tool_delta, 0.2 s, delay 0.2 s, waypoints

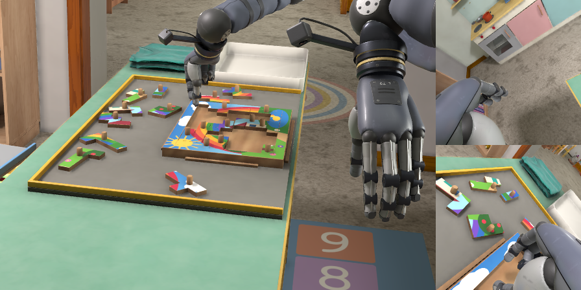R -32 516 1616, 1 100 2, -25 -2 97, 17, tips 15 24 125, 15 69 126, 7 43 74, -10 40 66, -21 39 60. L 200 364 807, 0 100 0, -2 0 100, 96, tips 15 12 123, 21 -106 124, 4 -106 125, -13 -107 122, -28 -104 102. Base. Camera 595, 2 37 93, 100 -5 0

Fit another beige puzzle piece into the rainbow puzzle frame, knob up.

R512600502500500535501t500500500i499499500m500500498l500500500 L500500500500500501500 B500500500
